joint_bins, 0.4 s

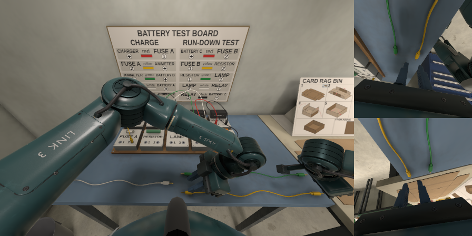R joints 79 90 -98 133 -129 103 -44, 287 -477 57, -1 -61 -79, 100 -3 1, 24. L joints 99 -20 -111 87 -72 102 13, 289 -49 58, 1 58 -82, -100 -1 -1, 24. Torso joints 349. Base. Head 0 38. Camera 115 0 470, 79 0 -62, 0 -100 0

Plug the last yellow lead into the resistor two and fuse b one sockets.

123 126 124 131 119 132 130 56 125 123 125 125 129 132 126 57 128 128 128 128 128 128
